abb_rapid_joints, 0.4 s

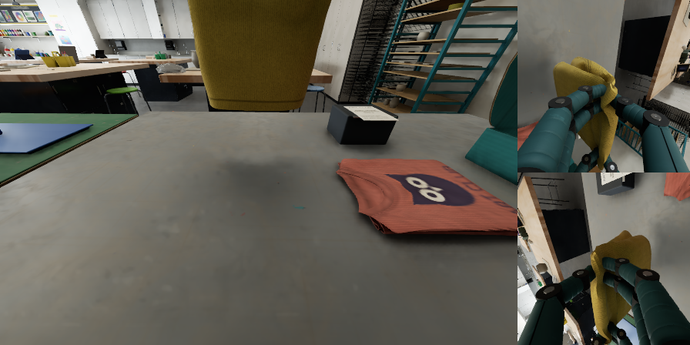R joints 151 57 -109 129 75 -66 -70, 480 -65 297, 70 3 -71, -71 6 -70, 2, tips 0 -16 146, 12 4 146, -12 3 147. L joints 143 60 -98 130 -107 73 105, 481 68 300, 71 -4 -71, 71 2 71, 0, tips 0 13 146, 12 -4 147, -12 -3 147. Torso joints 441. Base. Head 0 35. Camera 192 0 197, 82 0 -57, 0 -100 0
T_ROB_R: MoveAbsJ [151.4,57.3,-108.6,129.3,75.1,-66.3,-69.9], vmax, fine, tool0;
T_ROB_R: g_MoveTo 2.4;
T_ROB_R: Set_thumb [0.0,-15.6,145.8];
T_ROB_R: Set_index [11.5,4.4,146.3];
T_ROB_R: Set_middle [-11.5,3.4,146.9];
T_ROB_L: MoveAbsJ [142.8,60.0,-98.3,129.9,-107.0,73.3,105.1], vmax, fine, tool0;
T_ROB_L: g_MoveTo 0.2;
T_ROB_L: Set_thumb [0.0,13.4,146.1];
T_ROB_L: Set_index [11.5,-4.4,146.6];
T_ROB_L: Set_middle [-11.5,-3.3,147.2];
Set_torso [441.3];
Set_base [0.0,0.0,0.0];
Set_head [0.0,35.0];

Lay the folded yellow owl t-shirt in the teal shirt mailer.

T_ROB_R: MoveAbsJ [151.4,57.4,-108.6,129.3,75.0,-66.3,-69.9], vmax, fine, tool0;
T_ROB_R: g_MoveTo 0.0;
T_ROB_R: Set_thumb [0.0,14.8,129.2];
T_ROB_R: Set_index [11.5,-17.4,134.3];
T_ROB_R: Set_middle [-11.5,-19.7,133.7];
T_ROB_L: MoveAbsJ [142.7,59.9,-98.4,129.8,-107.1,73.4,105.1], vmax, fine, tool0;
T_ROB_L: g_MoveTo 0.0;
T_ROB_L: Set_thumb [0.0,-16.9,128.6];
T_ROB_L: Set_index [11.5,17.6,134.4];
T_ROB_L: Set_middle [-11.5,20.6,133.7];
Set_base [-10.3,-60.2,0.1];
